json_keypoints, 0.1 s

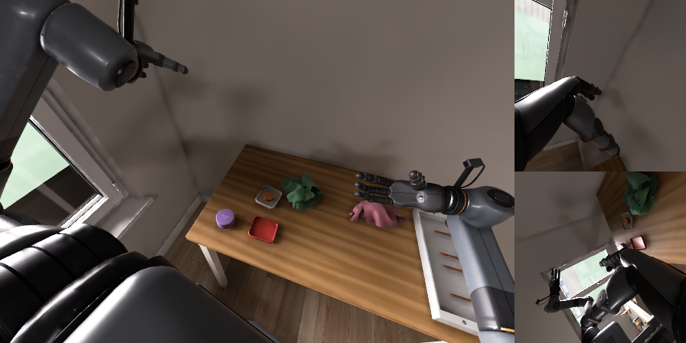R 520 -54 383, -49 71 50, 19 65 -73, 96, tips 17 -13 122, 29 106 123, 6 107 125, -18 107 121. L 423 480 560, 86 8 -50, 7 -100 -3, 96, tips 17 13 122, 29 -106 124, 6 -107 125, -18 -107 121. Camera 119 41 719, 59 35 -73, 52 -86 0
{"right": {"points": [579.4, -138.8, 322.5, 509.3, -91.5, 425.5, 531.2, -15.8, 340.3], "thumb": [16.8, -12.7, 121.9], "index": [29.1, 106.0, 123.5], "middle": [5.6, 107.0, 124.6], "ring": [-18.0, 106.8, 121.1]}, "left": {"points": [319.5, 471.2, 620.2, 427.0, 422.5, 558.3, 419.2, 538.2, 562.3], "thumb": [16.8, 12.6, 122.0], "index": [29.1, -105.9, 123.5], "middle": [5.6, -106.9, 124.6], "ring": [-18.0, -107.0, 121.0]}}

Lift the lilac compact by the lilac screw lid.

{"right": {"points": [567.7, -136.1, 287.4, 519.9, -103.4, 407.4, 516.2, -19.8, 327.2]}, "left": {"points": [319.7, 471.5, 620.3, 427.2, 422.8, 558.4, 419.4, 538.5, 562.5]}}
